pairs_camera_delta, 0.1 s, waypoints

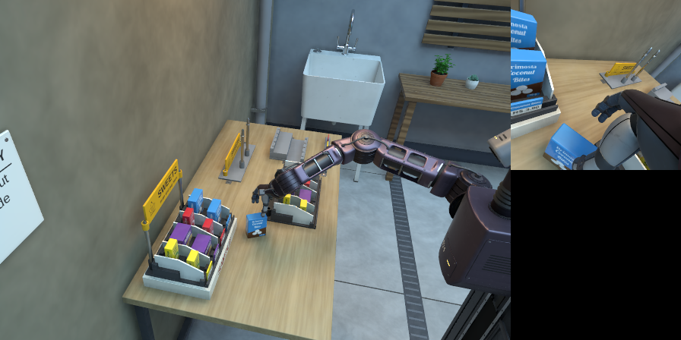R 13 126 1271, -25 83 50, -34 -56 76, 58, tips 13 4 105, 20 75 105, 5 74 105, -8 34 55, -18 33 50. Base. Camera 965, 4 -81 -58

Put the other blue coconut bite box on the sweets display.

position x=-5 y=+12 z=-1 rotation rx=-0.6 ry=+2.2 rz=+2.5 grip=+1 thumb thumb_x=+0 thumb_y=+0 thumb_z=+0 index index_x=+0 index_y=+0 index_z=+0 middle middle_x=+0 middle_y=+1 middle_z=+0 ring ring_x=+0 ring_y=+0 ring_z=+0 little little_x=+1 little_y=+0 little_z=-1 | base forward=+0 left=+0 turn_left=+0.0
